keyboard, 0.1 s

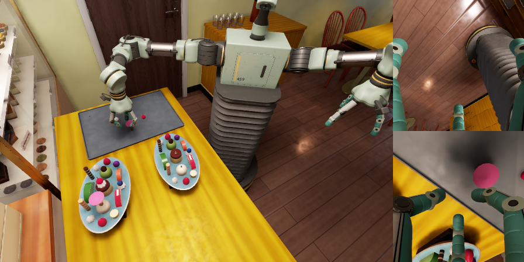R -302 654 637, -3 100 -2, 78 3 63, 42, tips 0 -29 147, 25 14 146, -25 14 147. L 554 455 489, 0 100 0, -97 0 -25, 142, tips 0 82 147, 71 -41 147, -71 -41 147. Base. Camera 766, 3 74 67, 100 -4 0

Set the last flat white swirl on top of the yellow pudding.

R> a15 f5 w16 q1
